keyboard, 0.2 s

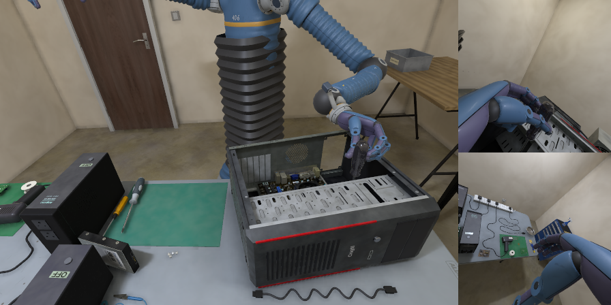R -558 -28 948, 0 100 0, -76 0 -65, 116, tips 15 -27 139, 23 111 142, 6 111 142, -11 112 137. L 289 362 500, -38 31 -87, -91 5 41, 28, tips 16 -19 145, 23 -63 142, 6 -62 141, -10 -36 58. Camera 598, -5 55 83, 100 9 0

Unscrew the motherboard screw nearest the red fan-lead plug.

L> a1 s1 q14 x15 thumb 0 -9 -1 index 0 3 -2 middle 1 3 -1
